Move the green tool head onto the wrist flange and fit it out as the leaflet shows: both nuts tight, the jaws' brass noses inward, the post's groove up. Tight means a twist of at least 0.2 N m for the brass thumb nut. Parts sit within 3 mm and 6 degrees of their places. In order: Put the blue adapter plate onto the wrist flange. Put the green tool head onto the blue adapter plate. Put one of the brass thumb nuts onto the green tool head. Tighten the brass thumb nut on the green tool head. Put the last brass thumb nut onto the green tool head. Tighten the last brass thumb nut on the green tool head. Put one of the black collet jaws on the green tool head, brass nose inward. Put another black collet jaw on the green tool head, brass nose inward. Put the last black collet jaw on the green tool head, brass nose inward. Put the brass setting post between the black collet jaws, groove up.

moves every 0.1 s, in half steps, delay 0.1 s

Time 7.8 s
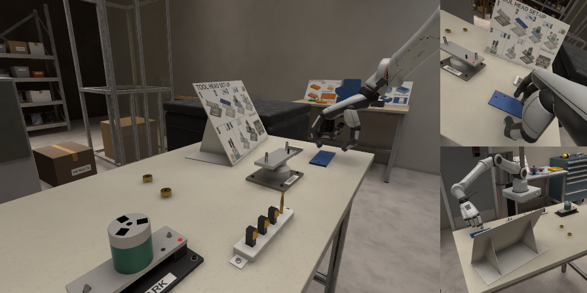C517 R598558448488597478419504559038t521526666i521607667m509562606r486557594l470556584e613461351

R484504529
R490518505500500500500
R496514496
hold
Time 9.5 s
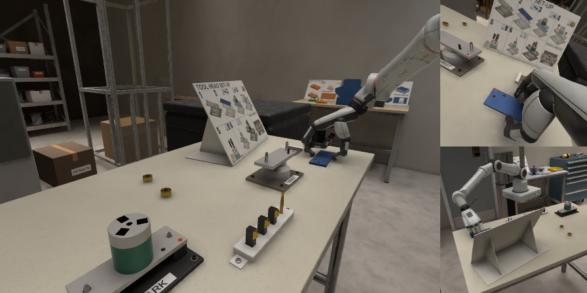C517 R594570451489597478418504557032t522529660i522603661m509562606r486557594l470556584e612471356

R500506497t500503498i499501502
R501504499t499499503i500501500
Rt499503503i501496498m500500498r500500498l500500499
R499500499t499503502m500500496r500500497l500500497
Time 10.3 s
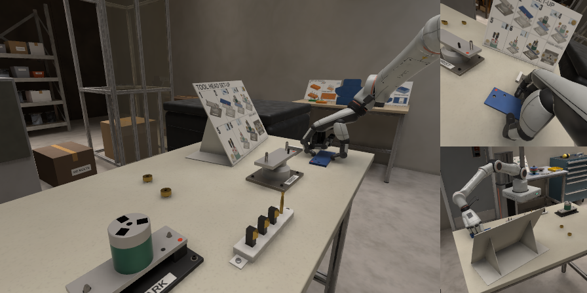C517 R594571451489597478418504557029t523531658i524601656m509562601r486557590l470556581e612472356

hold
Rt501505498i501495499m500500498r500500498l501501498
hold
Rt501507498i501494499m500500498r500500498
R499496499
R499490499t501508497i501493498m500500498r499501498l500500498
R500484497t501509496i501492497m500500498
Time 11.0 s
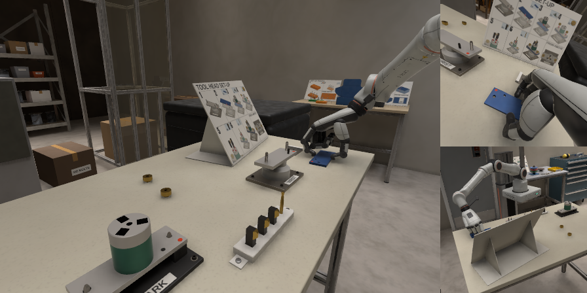C517 R594570451489597478418504557028t523532657i524601657m509562598r486558587l470557579e612471356

R500472497
R501464499t500510496i501490497m500500498r500501498l501501499
R500458500
R499460499t501512496i502489496m500501498l500501499
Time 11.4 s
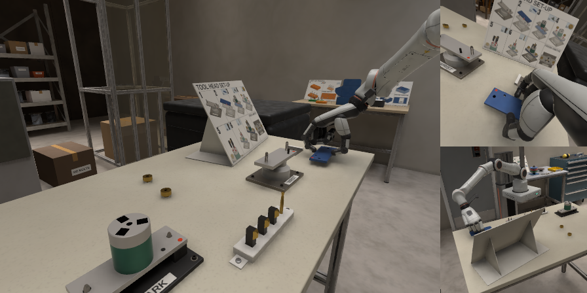C517 R594565451489597478418504557029t523532657i523601657m509562596r486559585l469557577e612469355

R499474499
Rt501513496i502488496m500500498r500501498l500500498
hold
Rt501514495i502487495m500500498r500501498
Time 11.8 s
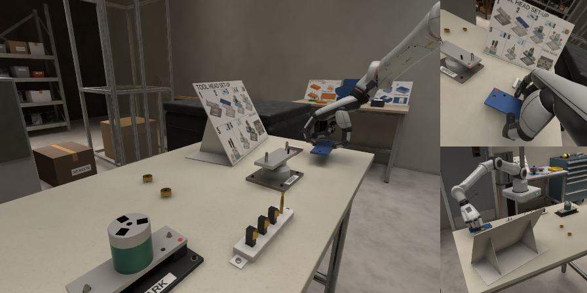C517 R594560451489597478418504557029t523532656i523601657m509563593r486560583l469558576e611467354

R498494496500502500500
R492484490500512500500t501515495i502485495r500500498l501501499
R484472482500522500500t501516495m500501499
R475462474501536501500
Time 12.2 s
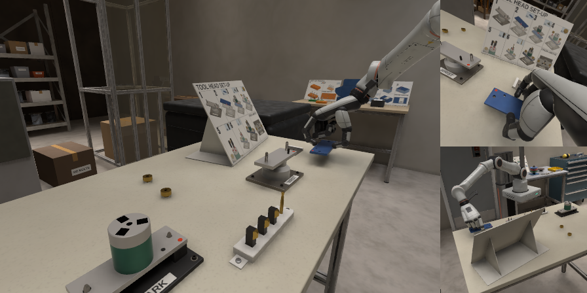C517 R593559450488597478420504560029t523532656i523601657m509563591r486560581l469558574e611464353

R470456467503548500500
R469454466501554499500i503484494m500500498r499501499l500500499
R469456466500558500500
R469462469501558501500
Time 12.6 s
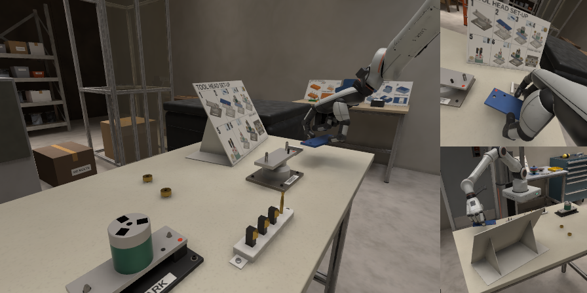C517 R586551445481597484445503583029t523532656i523601657m509564590r486561581l469559573e606443339

R470466470503554500500
R472472474501548499500
R475476480501542499500
R478480483500536497500
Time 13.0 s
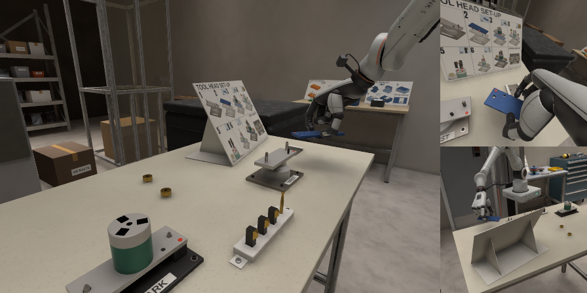C517 R580544439475597494484502599029t523532657i524601657m509564589r485561580l469559573e600429324

R484484485500530497500
R487488488499524499500
R488488489500520500500
R488488489501518499500
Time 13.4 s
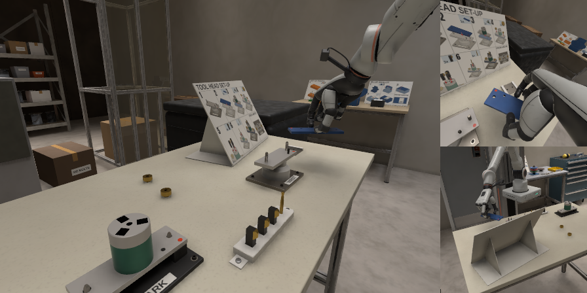C517 R576541436474597500509502600029t523532657i524601657m509564589r485561580l469559573e595425316

R488490489500520497500
R488490489499520499500
R487490491500520500500
R490490491500520500500
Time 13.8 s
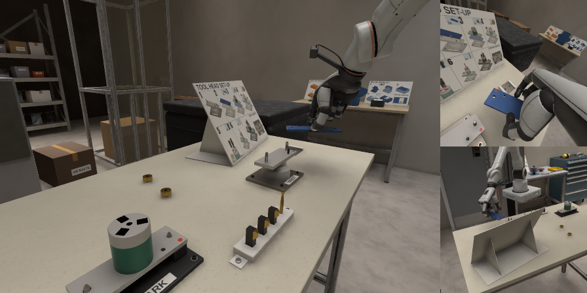C517 R573539435474597504524502597029t523532657i524601657m509564589r485561580l469559573e593423312

R488492489500520500500
R488490489500520500500
R488490489500522497500
R485490487500528497500
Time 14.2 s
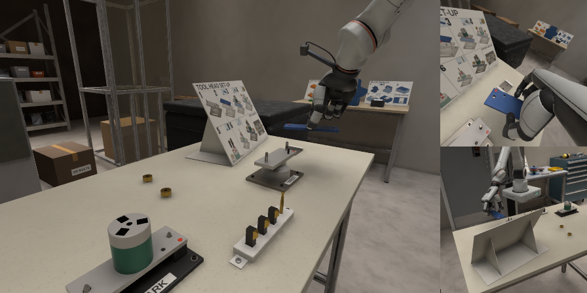C517 R571538433475596509538502592029t523532657i524601657m509564589r485561580l469559573e591421309

R481490485500534500500
R478488483500538500500
R473486479500546500500
R468486476501554499500
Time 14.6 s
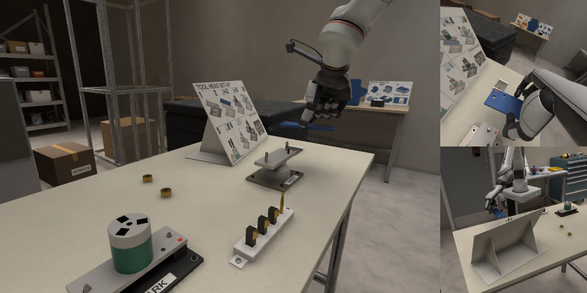C517 R567536431478596515559501580029t523532657i524601657m509564589r485561580l469559573e587421307

R463490475501558499500
R465494473499558499500
R463498472497558500500
R463500472497558500500
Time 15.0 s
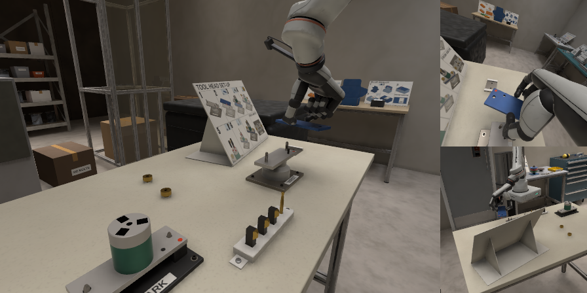C517 R561534426486596524587500549029t523532657i524601657m509564589r485561580l469559573e580423309

R463502472497558500500
R462506471497560500500
R462510471497560500500
R463514472497558500500
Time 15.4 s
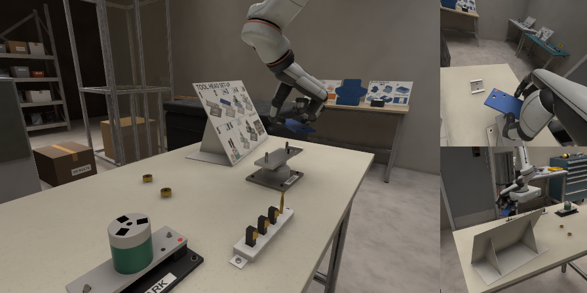C517 R554533421498596529600500506029t523532657i524601657m509564589r485561580l469559573e570429316

R465516471499558501500
R465520471497558503500
R466522472497554503500
R470524473497550503500
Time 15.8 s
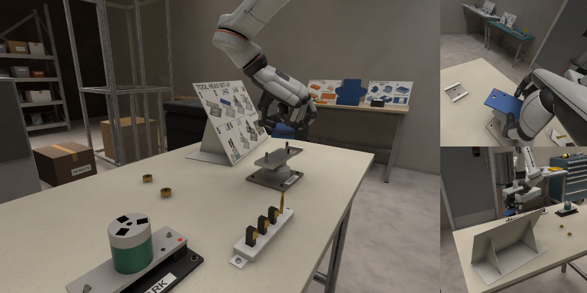C517 R546536416510596527593500463029t523532657i524601657m509564589r485561580l469559573e561440326

R479526478497536503500
R488528486497520503500
R494520492
R498506496499502501500
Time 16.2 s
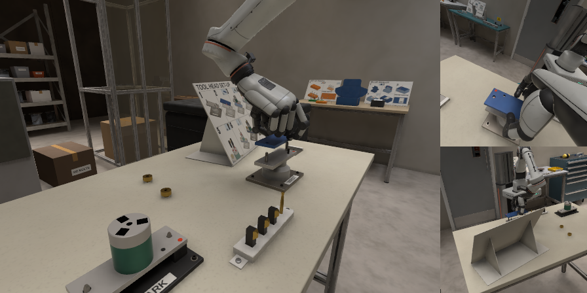C517 R542542412517596523579501439029t523532657i524601657m509564589r485561580l469559573e556449333

hold
hold
hold
R504500496
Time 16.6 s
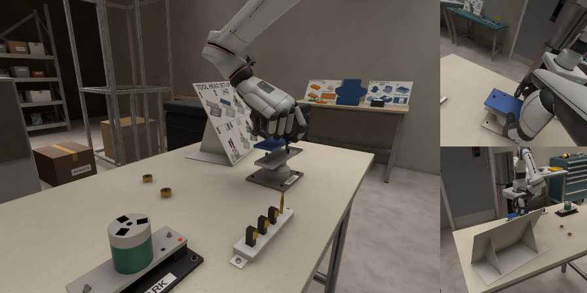C517 R541543412517596522578501438029t523532657i524601657m509564589r485561580l469559573e556450333

R505504494
R504506496501500499500
R501506496
R501506496
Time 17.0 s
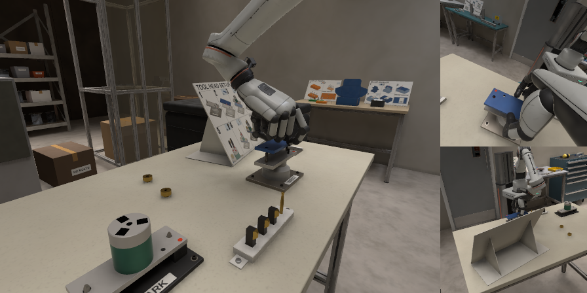C517 R542545412517596523579500438029t523532657i524601657m509564589r485561580l469559573e556450333

R503506497t502517494i502485494r500501499
R501508499
R500508497
R500508497
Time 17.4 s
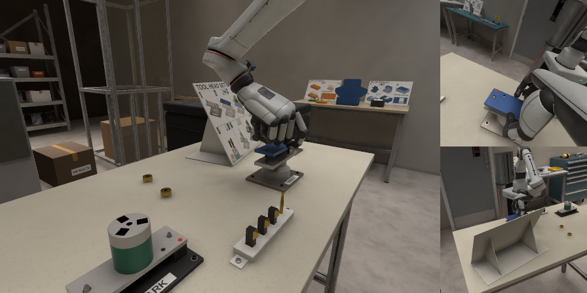C517 R542547411518596523578500438029t524532656i524601657m509564589r486561580l469559572e555451333

R500508497
R501508499
R501506499
R500506497
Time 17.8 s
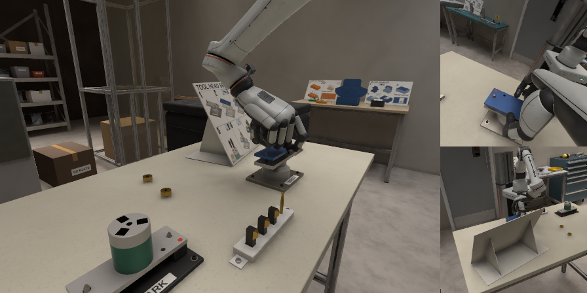C517 R542549411518596523579500438029t524532656i524601657m509564589r486562580l469559572e555452334

R500508497
R500508497
R500508497
R500508497
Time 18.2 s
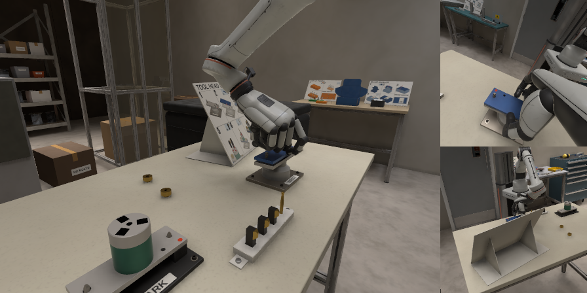C517 R542552411518596523579500438029t524532656i524601657m509564589r486562580l469559572e555452334

R500508497
hold
R501496499
hold
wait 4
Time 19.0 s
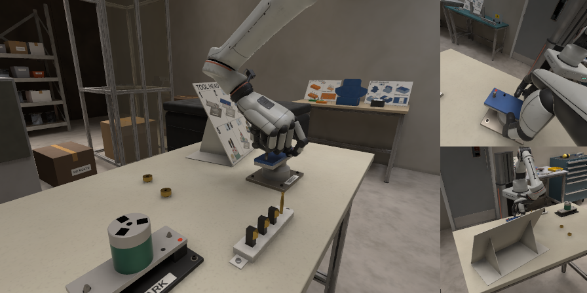C517 R542553411518596523579500438029t524532656i524601657m509564589r486562580l469559572e555453335

R500498497t501511497i501490497
Rt500503499i500497499
Rt500499501i500501501
Rt498499502i499502503
Rt500497505i499502505
Rt496497506i499502505
Rt498496510i499507513m500499504r500499502l500499502
Rt500492514i500507517m500498509r500497508l501496504
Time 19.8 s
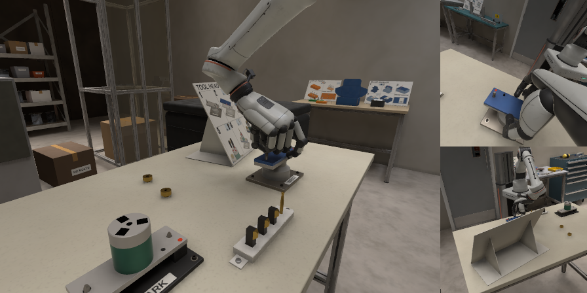C517 R542553411518596523579500438034t522529662i522604663m509564589r486562580l469559572e554453335

Rt502492512i500504511m500497511r500498505l501498507
Rt504495506i500503503m500500509r500496506l501499504
Rt500498502m500501507r500497505l501500502
Rt499499500m500501504l501500502
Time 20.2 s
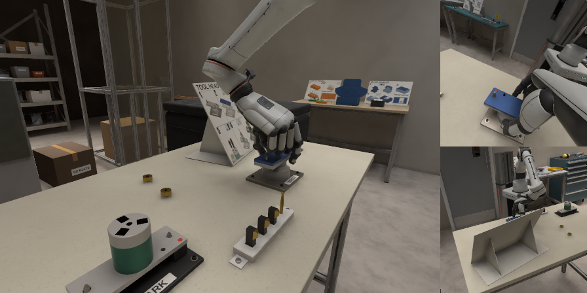C517 R542553411517596523579500438045t523520677i522612678m509561601r486558587l469556579e554453335

Rr500500503l501500502
R501498499t499499500m500500501r500500502l500500502
R501492499r500501502l500500503
R501472499r500501502
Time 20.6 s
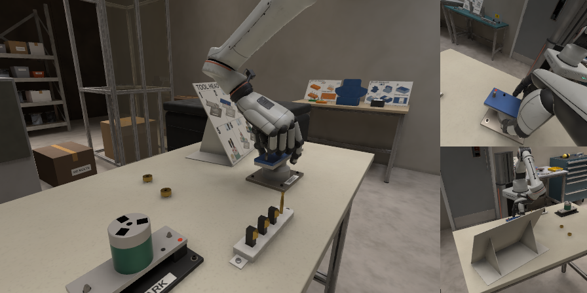C517 R542553411517596523579500438048t522519677i522614678m509562605r486556592l470556581e554453335

R501450499l501500502
R501442499l501500502
R503450497
R501472496
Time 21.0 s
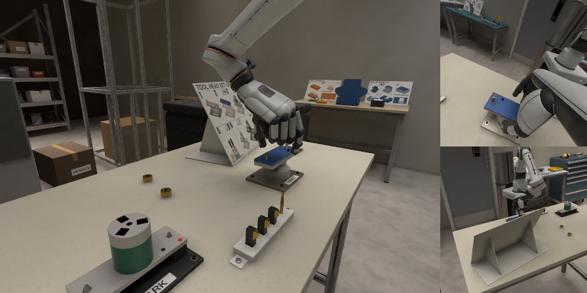C517 R542544411517596523579501438049t521518677i522614678m509562605r486557594l470556584e556450333

hold
R501500499
hold
R501498499
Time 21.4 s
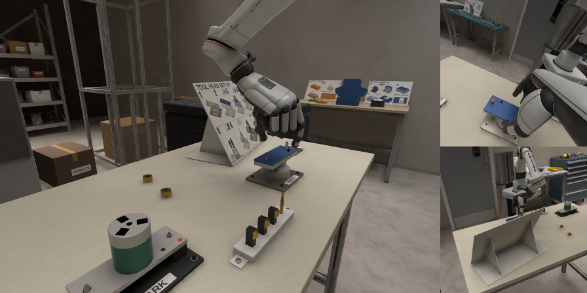C517 R542541411517596523579500438049t521518677i522614678m509562605r486557594l470556585e556449332

hold
Rt500499500i500503501m500500503
Rt500490501i503512502m499502521
Rt500478501i507524501m498527554
Rt500473499i508523499m499560564
